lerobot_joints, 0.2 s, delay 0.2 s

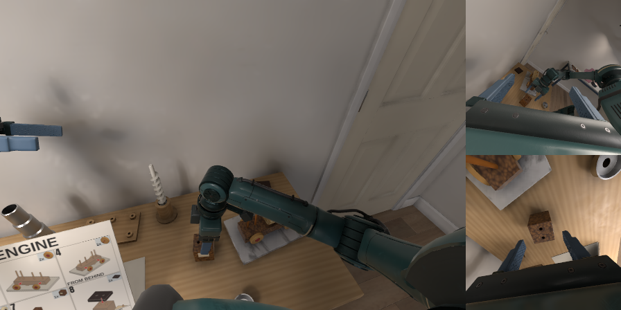R joints 35 20 -54 100 44 -93 -20, 410 -39 887, 4 20 -98, -98 22 0, 74. L joints 44 41 -13 88 -61 89 -31, 491 199 1212, 3 -96 -27, -91 -14 39, 110. Torso joints 496. Base. Head -17 41. Camera 110 -25 1432, 72 -22 -66, -29 -96 0
{"right_j1.pos": 34.6, "right_j2.pos": 19.8, "right_j3.pos": -54.0, "right_j4.pos": 100.1, "right_j5.pos": 44.3, "right_j6.pos": -93.2, "right_j7.pos": -20.4, "right_grip.pos": 68, "left_j1.pos": 44.0, "left_j2.pos": 41.5, "left_j3.pos": -13.4, "left_j4.pos": 87.9, "left_j5.pos": -61.5, "left_j6.pos": 88.9, "left_j7.pos": -31.1, "left_grip.pos": 100, "t1.pos": 496.1, "forward.pos": 0.0, "left.pos": 0.0, "turn_left.pos": 0.0, "pan.pos": -17.1, "tilt.pos": 41.4}

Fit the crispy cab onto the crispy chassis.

{"right_j1.pos": 34.2, "right_j2.pos": 19.7, "right_j3.pos": -54.3, "right_j4.pos": 99.4, "right_j5.pos": 43.8, "right_j6.pos": -92.4, "right_j7.pos": -20.4, "right_grip.pos": 68, "left_j1.pos": 44.0, "left_j2.pos": 41.4, "left_j3.pos": -13.4, "left_j4.pos": 87.9, "left_j5.pos": -61.5, "left_j6.pos": 88.9, "left_j7.pos": -31.1, "left_grip.pos": 100, "t1.pos": 496.1, "forward.pos": -0.2, "left.pos": 0.2, "turn_left.pos": 0.0, "pan.pos": -17.1, "tilt.pos": 41.4}
